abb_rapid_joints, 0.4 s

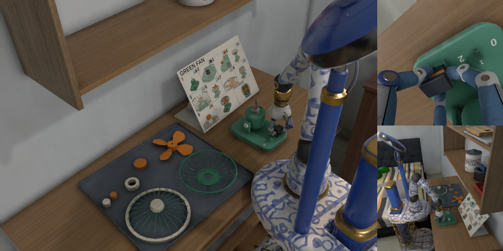R joints 51 19 26 132 -18 31 -48, 354 -155 50, 1 -1 -100, 79 61 0, 23, tips 0 -20 144, 15 9 144, -18 10 145. Torso joints 524. Base. Camera -500 849 1190, 64 -41 -65, -58 -82 -4
MoveAbsJ [51.1,19.5,26.2,132.4,-17.9,30.5,-48.3], vmax, fine, tool0;
g_MoveTo 22.7;
Set_thumb [0.0,-19.6,144.2];
Set_index [15.2,9.1,144.2];
Set_middle [-18.1,10.2,144.9];
Set_torso [523.5];
Set_base [0.0,0.0,0.0];

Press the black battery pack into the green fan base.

MoveAbsJ [51.5,19.1,26.6,132.3,-17.3,31.1,-48.9], vmax, fine, tool0;
g_MoveTo 0.0;
Set_thumb [0.0,-15.6,143.2];
Set_index [10.2,6.2,142.3];
Set_middle [-13.2,7.3,143.1];
Set_base [0.0,0.1,0.0];
